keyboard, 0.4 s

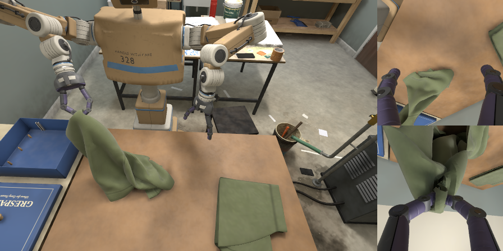R -358 488 462, 33 70 -63, 88 0 47, 0, tips 0 -11 144, 0 6 142. L 61 606 522, -15 98 -14, 68 0 -73, 126, tips 0 75 146, 0 -74 147. Base. Camera 1630, 3 75 66, 100 -4 0

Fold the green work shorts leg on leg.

-
